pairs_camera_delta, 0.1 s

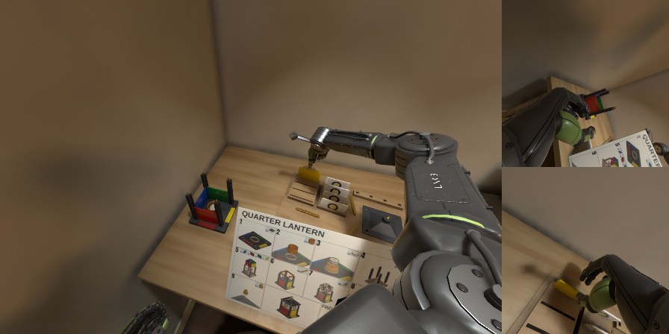R 273 -20 854, -1 74 67, 41 -61 68, 21, tips 15 28 124, 23 65 125, 6 64 125, -10 40 66, -21 39 59. L -203 333 423, 62 -58 53, 75 21 -63, 26, tips 15 -27 124, 21 -67 125, 4 -67 126, -12 -68 122, -27 -70 109. Base. Camera 681, 0 -75 -67

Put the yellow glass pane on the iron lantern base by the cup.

R: position x=+1 y=+5 z=+6 rotation rx=-0.1 ry=+0.4 rz=-0.2 grip=+1 thumb thumb_x=+0 thumb_y=+0 thumb_z=+0 index index_x=+0 index_y=+0 index_z=+0 ring ring_x=+0 ring_y=+0 ring_z=+0 little little_x=+0 little_y=+0 little_z=+0 | L: position x=+0 y=+0 z=+0 rotation rx=+0.0 ry=+0.0 rz=+0.0 grip=-1 thumb thumb_x=+0 thumb_y=+0 thumb_z=+0 index index_x=+0 index_y=+0 index_z=+0 middle middle_x=+0 middle_y=+0 middle_z=+0 ring ring_x=+0 ring_y=+1 ring_z=+0 little little_x=+0 little_y=+0 little_z=+0
